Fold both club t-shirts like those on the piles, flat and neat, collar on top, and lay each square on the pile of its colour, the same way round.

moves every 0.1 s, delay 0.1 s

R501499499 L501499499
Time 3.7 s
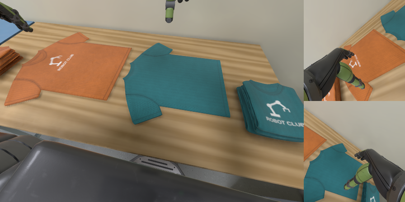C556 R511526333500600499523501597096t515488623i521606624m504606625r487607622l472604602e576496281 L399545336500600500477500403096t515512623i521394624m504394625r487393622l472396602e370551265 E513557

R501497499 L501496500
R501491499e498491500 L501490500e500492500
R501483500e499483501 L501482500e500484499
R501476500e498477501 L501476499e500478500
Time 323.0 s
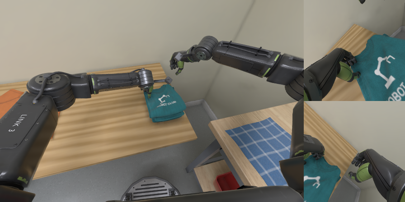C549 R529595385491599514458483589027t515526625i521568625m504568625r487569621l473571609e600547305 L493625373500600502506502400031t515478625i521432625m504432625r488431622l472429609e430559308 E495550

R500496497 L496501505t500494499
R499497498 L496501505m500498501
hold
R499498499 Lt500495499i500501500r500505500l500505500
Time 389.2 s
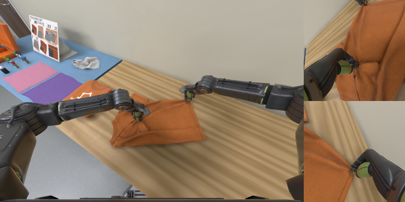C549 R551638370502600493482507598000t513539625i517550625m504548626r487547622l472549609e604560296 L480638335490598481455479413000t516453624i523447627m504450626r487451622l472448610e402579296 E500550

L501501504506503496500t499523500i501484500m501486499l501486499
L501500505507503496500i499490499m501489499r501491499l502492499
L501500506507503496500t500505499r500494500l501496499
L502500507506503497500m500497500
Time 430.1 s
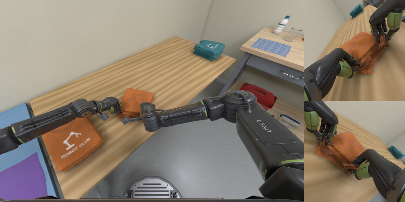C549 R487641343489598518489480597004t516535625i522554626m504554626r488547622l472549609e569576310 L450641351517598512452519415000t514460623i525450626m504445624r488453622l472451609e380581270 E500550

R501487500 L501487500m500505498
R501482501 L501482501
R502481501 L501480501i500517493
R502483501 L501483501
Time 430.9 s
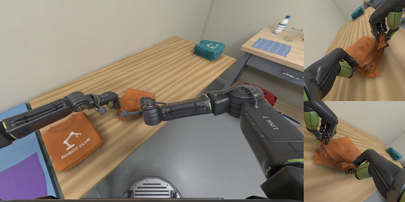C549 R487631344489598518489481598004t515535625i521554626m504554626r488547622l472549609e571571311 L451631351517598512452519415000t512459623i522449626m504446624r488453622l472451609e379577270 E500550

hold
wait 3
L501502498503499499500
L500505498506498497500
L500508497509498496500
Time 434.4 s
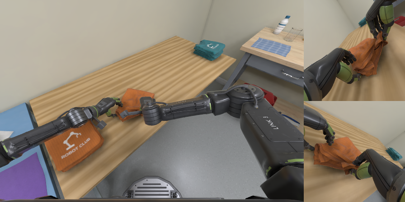C549 R487632344489598518489481597004t515535625i521554626m504554626r488547622l472549609e571571311 L450636349524592531458539418046t515484624i521423625m504423625r488423622l472420609e378585260 E500550

L501498496
L501498497
L501499498
L501501498
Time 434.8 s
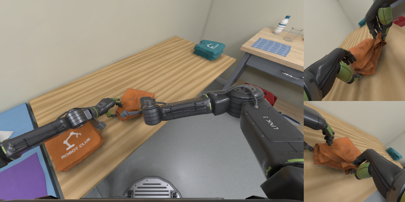C549 R487632344489598518489481597004t515536625i521554626m504554626r488547622l472549609e571571311 L450636348524592531458539418046t515484624i521423625m504423625r488423622l472420609e378585259 E500550

L501504499
L501506499
L501508499
L501507500
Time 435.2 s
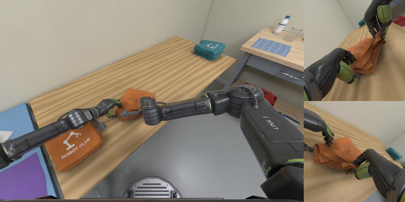C549 R487632344489598518489481598004t515536625i521554626m504554626r488547622l472549609e571571311 L450638347524592531458539418046t515484624i521423625m504423625r488423622l472420609e378586259 E500550

L501505500
L501502499
hold
hold
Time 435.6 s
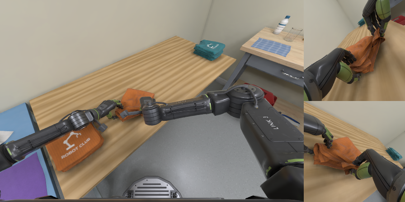C549 R487632344489598518489481597004t515535625i521554626m504554626r488547622l472549609e571571311 L450640348524592531458539418045t515483624i521423625m504423625r488423622l472420609e379587259 E500550

hold
L501501500t500495500i500504500m500505500r500505500l500505500
L502501501
L502502502i500504500m500505500r500505500l500505500
L502501502t500497500i500504500m500505500r500505500l500505500
L502501501t500498501i500504501m500505500r500505500l500505500
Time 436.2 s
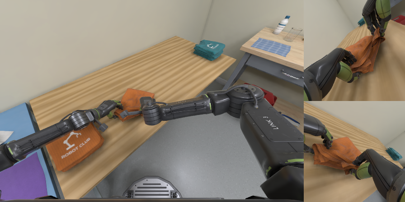C549 R487632344489598518489481597004t515535625i521554626m504554626r488547622l472549609e571571311 L451641348524592531458539418036t515478624i521427625m504428625r488428622l472425609e379588259 E500550

L502501501t500498501m500505500r500505500l500505500
L502501501t500497501i500505500m500505500r500505500l500505500
L502501501t500496500i500507500m500505500r500505500l500505500
L502501502t499495500i500507500m500506500r500505500l500505500
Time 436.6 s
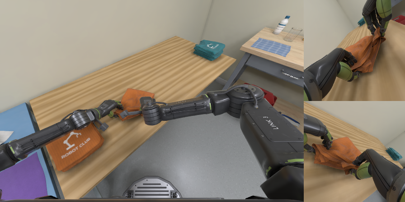C549 R487632344489598518489481597004t515535625i521554626m504554626r488547622l472549609e571571311 L451641349524592531458539418027t516475625i521431626m504433626r488434622l472431609e380588260 E500550

L502501502t499495500i500506500m500506500r500505500l500505500
L502501502t499496500i500507500m500506500r500505500l500505500
L502501502t499496500i500507499m500506499r500505500l500505500
Lt500495500i500507499m500507499r500505500l501505500
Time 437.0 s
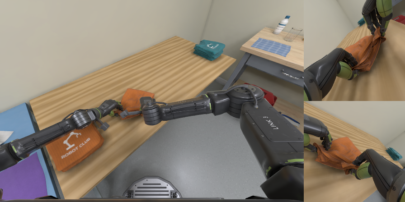C549 R487632344489598518489481598004t515535625i521554626m504554626r488547622l472549609e571571311 L452641350524592531458539418015t515469624i521439626m504439626r488440622l472438609e380589261 E500550

L502501501i500507499m500507499r500505500l501505500
L502502502t500494500r500505500l500505500
Lt499497499i500506500m500507499r500505500l500505500
Lt499498499i500506499m500502499r500505500l500505500
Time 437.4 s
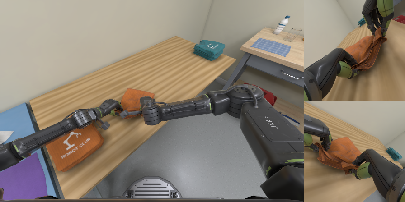C549 R487631344489598518489481597004t515535625i521554626m504554626r488547622l472549609e571571311 L452641351525592531458539418008t516467625i521445626m504444626r488446622l473444609e381589262 E500550

Li500507498r500505500l500505500
Lt500490498i500505498m501504498r500504500l500504500
Lt501481495i499508497m501506498
Lt502473491i498512495m501508497
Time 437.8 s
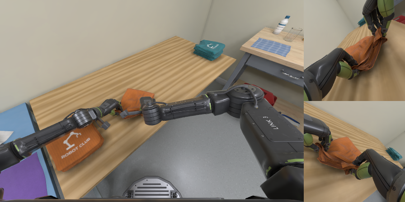C549 R487632344489598518489481597004t515535625i521554626m504554626r488547622l472549609e571571311 L452641351525592531458539418007t516468625i522448626m504445626r488452622l472450609e381589262 E500550

Lt502473489i498514494m500509496
hold
L500503499t502475490
Li499516494
hold
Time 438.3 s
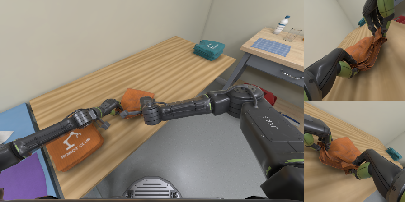C549 R487632344489598518489481597004t515535625i521554626m504554626r488547622l472549609e571571311 L452641351525592531458539418003t516464625i521446626m503446626r488453622l472451609e381589262 E500550

Lt502475490m501509496
hold
Lt502474490
hold
L500501499
R501497500 L500497500498499501500i498516493m501509496
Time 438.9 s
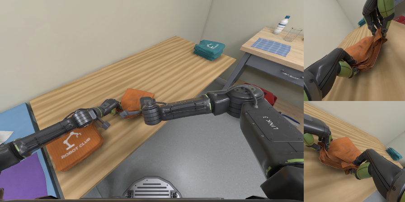C549 R487632344489598518489481597004t515535625i521554626m504554626r488547622l472549609e571571311 L452641351525592531458539418003t516464625i522447626m503446626r488453622l472451609e381589262 E500550

R501494501501501500500 L500491502497499501500
R502492502501502501500e499494502 L501482503496500501500
R501491501501502501500 L502475504495500502500i495515494
R502490501501501501500 L502471504495500502500e496479514
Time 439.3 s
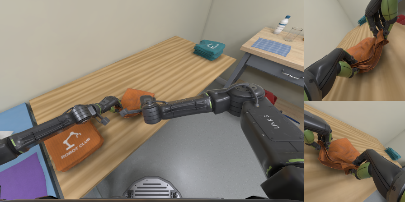C549 R487629345489597519491480597004t515536625i521554626m504554626r488547622l472549609e571570311 L452636352524593527458535416001t517464625i525448626m504447626r488453622l472451609e380586264 E500550

R502490501501501501500 L502473503496500501500e497480512
R502492501501501501500 L501480502497500501500i498516493
R501495500501501500500 L501488500497500501500
L501494499t502474489
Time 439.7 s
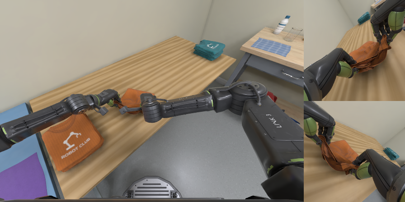C549 R488626345488597521492478597004t515536625i521554626m504554626r488547622l472549609e571568311 L452627354522595522458529414001t516464625i521448626m504448625r488453622l472451609e379579268 E500550

Lm501508497
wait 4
L501499500
L501499501
hold
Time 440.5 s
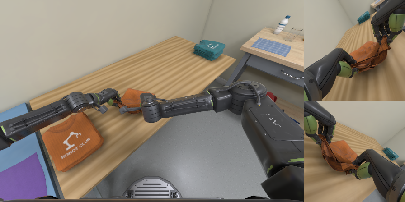C549 R488626345488597521493478597004t515536625i521554626m504554626r488547622l472549609e571568311 L453626354522595521458528414001t516464625i521447626m504448626r488453622l472451609e379578269 E500550

hold
hold
R501498500 L501497499
R501496501500501501500 L501496501
R502493503 L501493503499499499500
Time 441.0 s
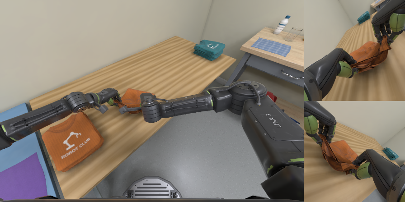C549 R488626346488597521493478597004t515536625i521554626m504554626r488547622l472549609e571568311 L453626354522595521458528414001t516464625i521447626m504448626r488453622l472451609e379578269 E500550

R503491505500502501500 L502491504498499499500
R503488507500503502500 L502488507498499499500
R503485508500503503500 L502485509497498499500
R504481510500504503500 L503482510497497499500
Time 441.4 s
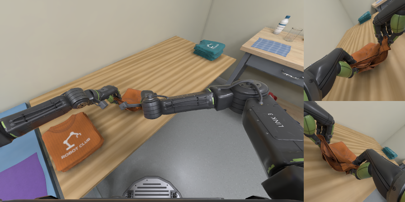C549 R488623348487597521496478598004t515536625i521554626m504554626r488547622l472549609e572567312 L453623356523596519460527413001t516464625i521447626m504448626r488453622l472451609e379577271 E500550

R505479511500505503500 L503479511497498499500
R505476512499505504500e501487502 L503476513496497499500
R505474514499506504500 L504473514495497498500
R507471516499505504500 L505471515495496498500
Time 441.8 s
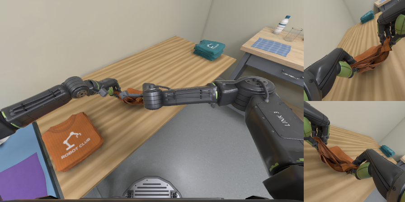C549 R489614353484596521504479598004t515536625i521554626m504554627r488547622l472549609e573563312 L454614361524596515464523410001t516464625i521447626m504448626r488453622l472451609e382574276 E500550

R507471516498504504500 L505470515496495498500
R507471515497504504500 L505471515496495498500
R507470515498503503500 L505471515496495498500
R507471512498503503500e504483500 L505470511497495498500
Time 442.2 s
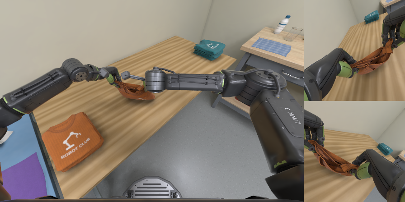C549 R492602360480596519512483598004t514536625i521554626m504554627r488547622l472549609e575557312 L455602368526596509471517406001t515464625i521447626m504448626r488453622l472451609e385571284 E500550

R506472507498503503500 L504471506497495498500
R506471500498502503500 L504471499497495499500
R507471493499499502500 L506472492498496499500
R511471487499498502500 L510472484499496499500e500488503
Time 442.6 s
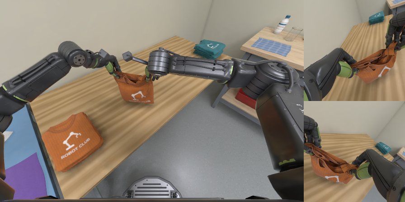C549 R494590363476596517516487598004t514536625i521554626m504554627r488547622l472549609e577551312 L457590371529596506478513403001t515464625i521448626m504448626r488453622l472451609e389566288 E500550

R515474483499498502500 L513473479499495499500e499487502
R516478482499498502500i499484494 L516477477499495499500
R517482481499498502500 L516482476499496499500
R516487481499497501500m500490495 L515486476499497499500
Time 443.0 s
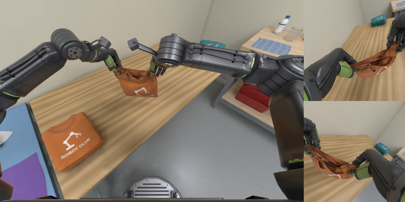C549 R499580357473595515514488598004t514536625i521554626m504554626r488547622l472549609e584547309 L462580363530595507485512402001t515464625i521448626m504448626r488453622l472451609e388562289 E500550

R515490481499497500500 L514490476499497500500
R515493481499496500500 L515492476499496500500
R516494480500496500500 L516493475499496500500
R517495478499496500500t503526490m501490496 L517494474499497500500
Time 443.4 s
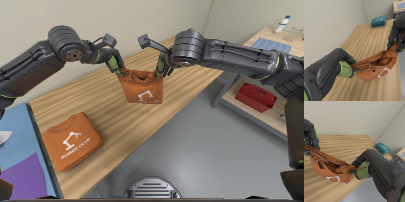C549 R505575350471595513509489599003t514535625i520554626m503554626r488547622l472549609e593545305 L468575353530595508491511401001t515464625i521448626m504448626r488453622l472451609e388560290 E500550

R517495478499496500500e519497487 L516495473499497500500
R515495479499497500500e518494487 L515495474500497500500
R514496480500497500500i499484493e517497487 L514496476500497501500
R512497482500497500500 L512498478499498501500
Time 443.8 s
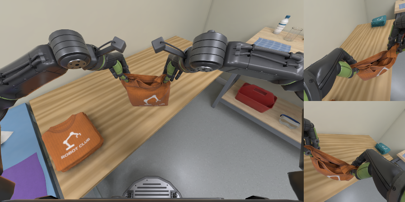C549 R512574341471595511504490599003t514535625i520554626m503553627r488547622l472549609e601544300 L475574343530595509496511401001t515464625i521448626m504448626r488453622l472451609e390559293 E500550

R511498485499497500500 L511498481499498500500
R508499488 L508498485
R506499490 L506498488500499500500e504495504
R504499492500499500500 L504499491
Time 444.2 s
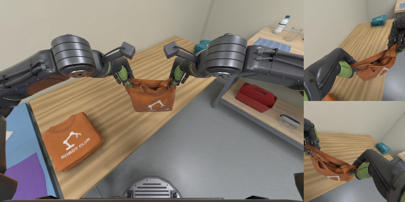C549 R517573335470595509500490600003t513535625i517553626m503553627r488547622l472549609e607545295 L479573335529595509499510400001t515464625i521448626m504448626r488453622l472451609e394558296 E500550

R503499495 L503499494
L502499497499500500500
hold
hold
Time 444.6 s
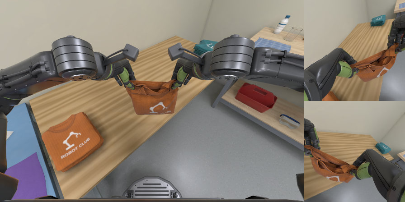C549 R518573333470595509499490600003t513535625i517553626m503553627r488547622l472549609e608545294 L481573333529595509499509400001t515464625i521448626m504448626r488453622l472451609e395556297 E500550

hold
hold
hold
L499499498
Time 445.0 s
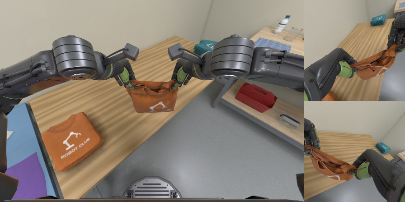C549 R518573333470595509499490600003t513535625i517553626m503553627r488547622l472549609e608545294 L481573333529595508499509400001t515464625i521448626m504448626r488453622l472451609e395556297 E500550

R499499498
hold
hold
hold
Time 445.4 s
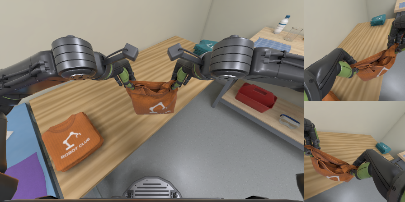C549 R518573332470595509499490600003t513535625i517553626m503553627r488547622l472549609e608545294 L481573333529595508499509400001t515464625i521448626m504448626r488453622l472451609e395556297 E500550

hold
hold
hold
hold
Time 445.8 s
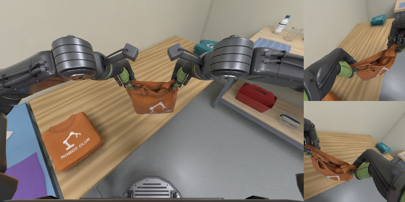C549 R518573332470595509499490600003t513535625i517553626m503553627r488547622l472549609e608545294 L481573333529595508499509400001t515464625i521448626m504448626r488453622l472451609e395556297 E500550

hold
hold
B499501506
B497501516
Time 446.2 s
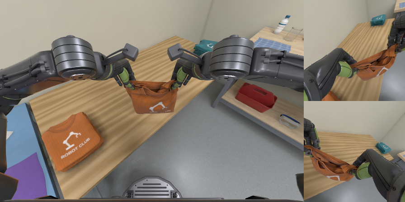C549 R518573332470595509499490600003t513535625i517553626m503553627r488547622l472549609e608545294 L481573333529595508499509400001t515464625i521448626m504448626r488453622l472451609e395556297 E500550

B495502529
R499498498 L498498498 B494503540
L498498498 B492504550
B490504558
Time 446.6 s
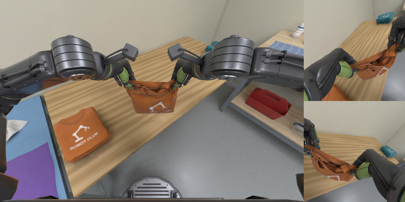C549 R518573332470595509499490600003t513535625i517554626m503553627r488547622l472549609e609544292 L480573332529595508499509400001t515464625i521448626m504448626r488453622l472451609e396556299 E500550

B489505566
B488505572
B487506576
B487506578
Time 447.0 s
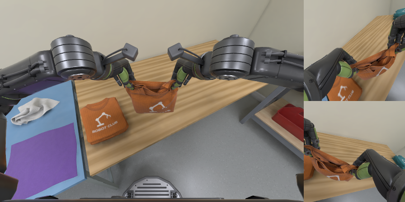C549 R518573332470595509499491600003t514535625i517554626m503553627r488547622l472549609e610544291 L480573332529595508499509400001t514464625i521448626m504448626r488453622l472451609e397556300 E500550

B487506579
B487505578
B488505574
B489505568
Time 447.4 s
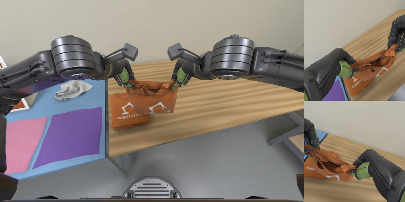C549 R518573332470595509499490600003t515535625i517554626m503552626r488547622l472549609e611544291 L481573333529595508499509400001t514464625i521448626m504448627r488453622l472451609e397556300 E500550

B489505563
B490504555
B493503545
B495503534
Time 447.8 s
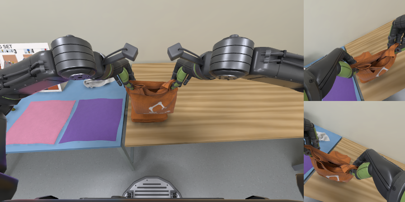C549 R518573333470595509499490600003t516535625i517554626m503552626r488547622l472549609e610545293 L481573333529595508499509400001t514464625i521448626m504447627r488453622l472451609e396556299 E500550

B496502523
B498501512
hold
hold
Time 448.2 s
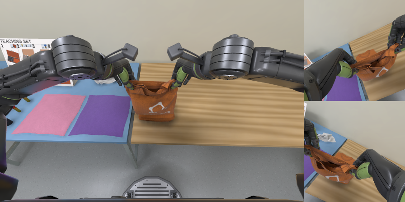C549 R518573333470595509499490600003t516535625i517554626m503552626r488547622l472549609e608545294 L481573333529595508499509400001t514464625i521448626m504447627r488453622l472451609e395556297 E500550

hold
hold
hold
hold
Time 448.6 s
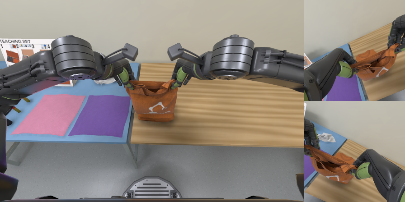C549 R518573332470595509499490600003t516535625i517554626m503552626r488547622l472549609e608545294 L480573333529595508499509400001t514464625i521448626m504447627r488453622l472451609e394556297 E500550

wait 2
R500500498 L500500498
R500501496 L500501496
R501503494 L501503494
R502505492 L502504492
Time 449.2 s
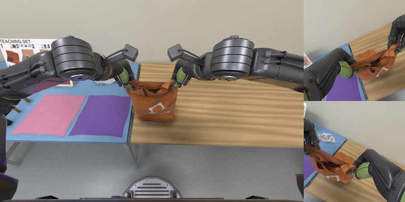C549 R518573332470595509499490600003t516535625i517554626m503552626r488547622l472549609e608545294 L481573332529595508499509400001t514464625i521448626m504447627r488453622l472451609e394556297 E500550

R502507490499500500500 L502507490
R502509490 L502510489499500500500
R501512492499499499500 L501513491
R501516494499499499500 L501515494499501500500
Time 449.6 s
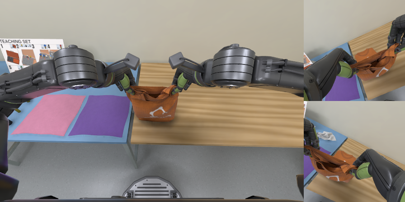C549 R519577329470595508499491600003t516535625i517554626m503552626r488547622l472549609e609546293 L481577329529595508499508400001t514464625i521448626m504447627r488453622l472451609e394558297 E500550

R500518497498500500500 L501517498498501500500
R500518501498500500500 L500518502498501500500
R500512509498499500500 L500513509498501500500
R500506515498499500500 L500506515498501500500
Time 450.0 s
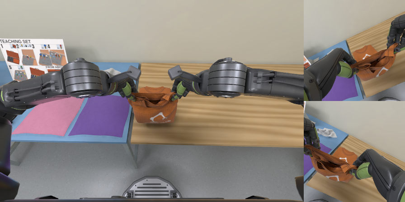C549 R519584328471595506499494600003t516535625i517554626m503552626r488547622l472549609e610550293 L482584328529596505498506400001t514464625i521448626m504447627r488453622l472451609e394563295 E500550

R501503521497499500500 L500502521497501500500
R501502525497499500500 L500501525
R501502526497499500500e494498505 L500502525497500500500
R500502524497499500500 L500503524497501500500
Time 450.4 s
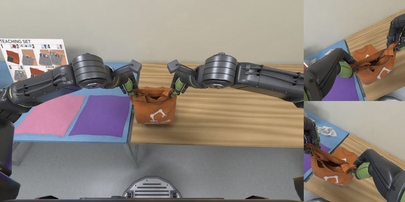C549 R519587337471596501497498600003t516535625i517554626m503552626r488547622l472549609e609552293 L482587337529596501497502400001t514464625i521448626m504447627r488453622l472451609e395564296 E500550

R500503523497499500500 L500504523496501500500
R500505521496499500500 L500505521496501500500
R501505521496499500500t502527489 L500505521496501500500
R500506521496499500500 L501507521496502500500
